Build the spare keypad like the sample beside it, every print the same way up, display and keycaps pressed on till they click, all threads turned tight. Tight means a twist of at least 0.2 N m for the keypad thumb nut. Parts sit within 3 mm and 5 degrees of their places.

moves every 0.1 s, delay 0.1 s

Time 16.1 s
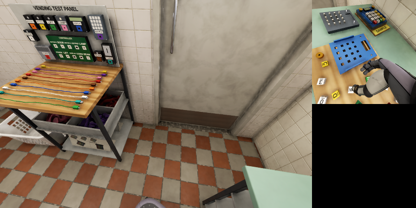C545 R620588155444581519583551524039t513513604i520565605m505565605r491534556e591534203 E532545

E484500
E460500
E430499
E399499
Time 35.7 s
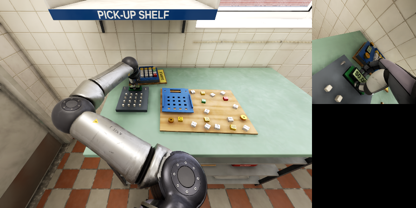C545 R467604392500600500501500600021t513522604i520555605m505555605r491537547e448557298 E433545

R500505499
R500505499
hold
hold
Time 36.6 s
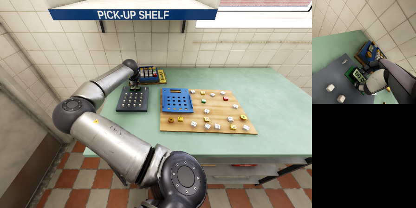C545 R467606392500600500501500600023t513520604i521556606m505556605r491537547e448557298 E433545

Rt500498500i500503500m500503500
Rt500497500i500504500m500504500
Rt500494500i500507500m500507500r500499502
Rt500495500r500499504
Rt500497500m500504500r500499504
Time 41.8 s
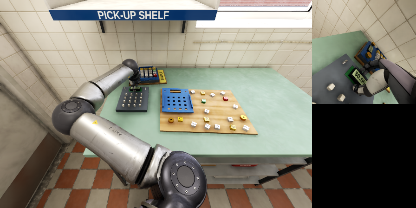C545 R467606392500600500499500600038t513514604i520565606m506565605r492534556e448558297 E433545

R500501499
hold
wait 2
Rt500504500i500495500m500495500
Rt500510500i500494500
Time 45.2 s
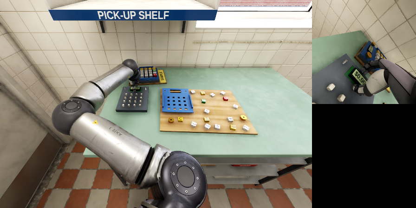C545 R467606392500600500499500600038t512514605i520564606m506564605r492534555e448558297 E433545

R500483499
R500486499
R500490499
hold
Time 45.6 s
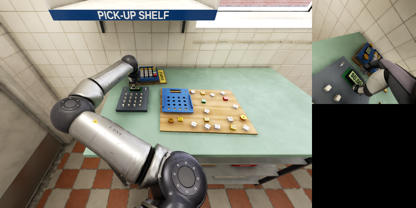C545 R467601392500600500500500600038t512514605i520564606m506564605r492534555e448556297 E433545

hold
hold
hold
R504491497500499500500t500505500i500495500m499495500
R509485494500496500500e503492500
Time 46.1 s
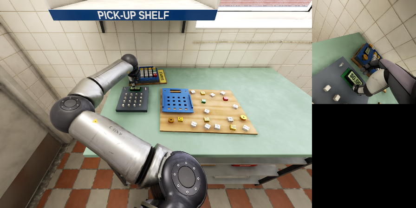C545 R467601392500600500499500600037t512514605i520564606m506564605r492534555e449555297 E433545

R517482490500486500500t500505500i500494500m500495500e508482502
R524484485500475500500t500505500i500495500m500495500e514473505
R532489482500464500500t500502500i500498500m500498500e522465511
R537493479500456500500t501505499i500497499m500498499e530463518
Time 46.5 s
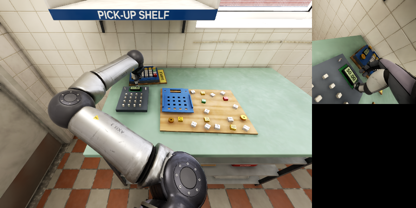C545 R473596389500600500479501598024t512521605i520557606m505557605r492534555e452548298 E433545

R540496477500452500500t500502500i500499500m500499500e536465524
R541498476501450500500t500505499i500497500m500498500e541470528
R541498476501449501500t501509498i499495499m500496499r500500498e544475530
R541499476501449501500t500499500i500501500m500500501r500499500e546481531
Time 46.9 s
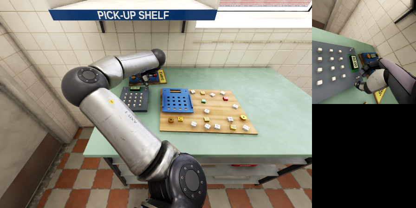C545 R484595383501600499439501579018t513525604i520555605m505555605r492534555e460540303 E433545

R542499476500449500500i500502500m500501501r500500501e547487532
R541500477500450500500r500500501e545492530
R538501478500453500500e541496526
R534502480500459500500e538495520
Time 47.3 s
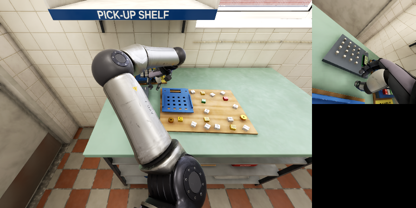C545 R496595376500600500407500536020t513523604i520555605m505555605r492534555e473534313 E433545

R528504484500470500500e533493513
R522506487500481500500
R514505492500490500500
R507503495
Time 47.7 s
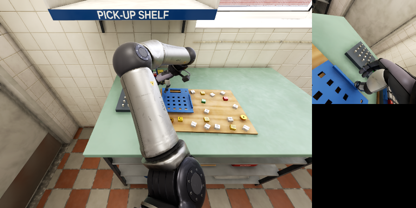C545 R505596371500600500400500505020t512523604i520555605m505556606r492534555e484533318 E433545

hold
hold
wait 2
R499508499
R499516499
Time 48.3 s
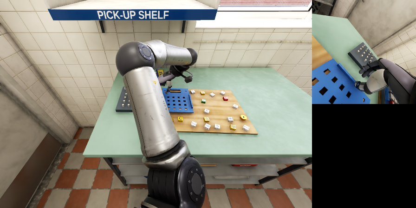C545 R506597370500600500400500503020t512523604i520555605m505556606r492534555e486532318 E433545

R499522499
R500522500
R500516500
hold
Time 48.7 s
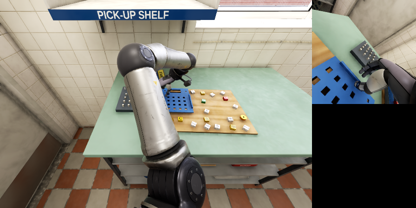C545 R506602370500600500400500503020t512523604i520555605m505556606r492534555e486534320 E433545

hold
hold
hold
Rt500504500i500497500m500495500
Rt500505500i500496500
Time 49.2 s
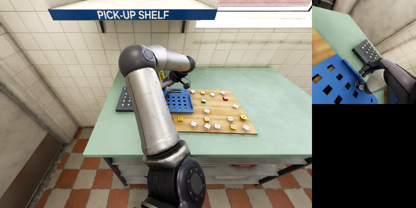C545 R506605371500600500400500503020t512523604i520555605m505555606r492534555e486535320 E433545

Ri500496500m500494499
Rt500504500i500496500m500494499
Rt500504500i500496500m500495500
Ri500495500m500496500
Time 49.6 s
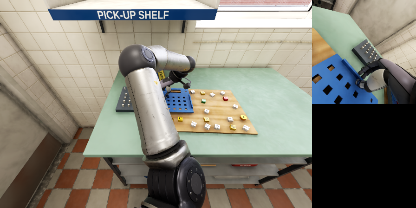C545 R506605371500600500400500503008t513528604i520550605m505548605r492534555e486535320 E433545

Rt500504500i500495500m500495500
Rt500499500i500495500m500500499
Ri500495500m500501500
Rt501509497i499497498m500496498r500500499
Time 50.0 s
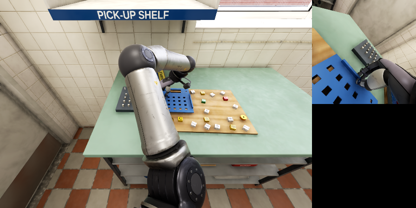C545 R506605371500600500400500503004t513529605i520545606m505546605r492534555e486534320 E433545

Rt502518494i498494497m499491497r500500497
Rt502523491i498492496m499489495
Ri498491496r500500498
R499497499500500496500r500500498
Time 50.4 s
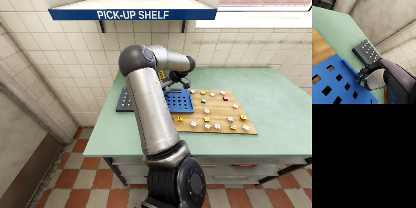C545 R506605371500600500400500503001t513531604i520545605m505545605r492534553e486534320 E433545

R498494499500500492500r500500498
R497489499500500487500r500500498
R497484499499500484500e475503490
R497479499499500484500r500500498e475504489
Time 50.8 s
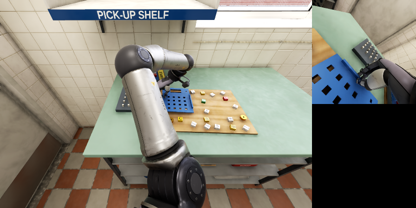C545 R506604371506600500400506503001t513531604i520545605m505544605r492534551e483534319 E433545

R497475499499500485500
R496473499499500489500
R491471501r500501498
R477473505500500497500
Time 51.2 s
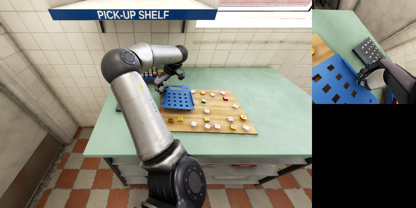C545 R506597371522598499402522502001t513531605i520544605m505544605r492534549e477535315 E433545

R461478510e487500491
R446485515e483506492
R438491518500499500500r500501499e483510495
R435495520e485513498
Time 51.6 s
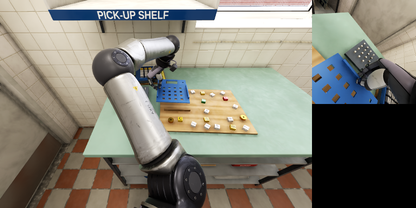C545 R497590373524597499403524502001t513531605i520544605m505544605r492535547e473534312 E433545

R435498522500498500500e489514502
R435499523e492516506
R435499524e496518511
R436500525e500521515
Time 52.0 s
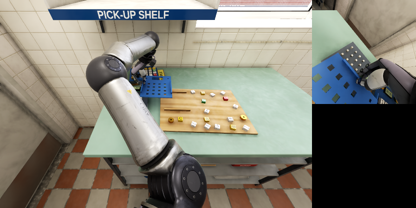C545 R474589381525597499403525501001t513531605i520544605m505544605r492536546e469540313 E433545

R437503526e505525520
R442510525501499500500e508530524
R449517522
R464522515
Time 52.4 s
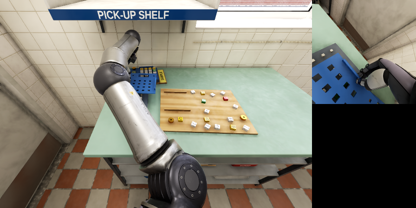C545 R457590388525597499403525500001t513531605i520544605m505544605r492536546e470546318 E433545

R479523508
R491517503
R497509501500500501500
hold
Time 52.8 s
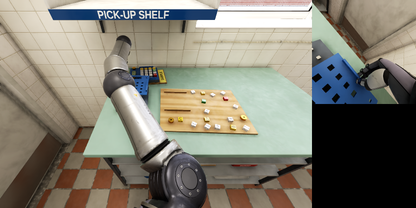C545 R448597392525597500403525500001t513531605i520544605m505544605r492536546e471553322 E433545

hold
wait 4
R501498498
hold
R501498498
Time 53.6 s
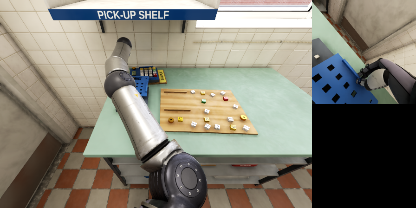C545 R448598392524597499403524500001t513531605i520544605m505544605r492536546e471553323 E433545

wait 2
R500499488
R500499477
R500499463500499500500
R500500454500498499500e466480457
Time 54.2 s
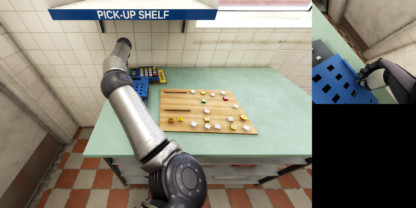C545 R448598390524597499403524500001t513531605i520544605m505544605r492536546e469551320 E433545

R501501455e470484460
R501503463e477490468
R501502476e486495480
hold
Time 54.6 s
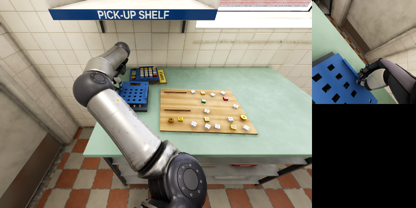C545 R448599378524597500403524498001t513530605i520544605m505544605r492536546e459546308 E433545

hold
hold
Ri498493497r500501500
hold
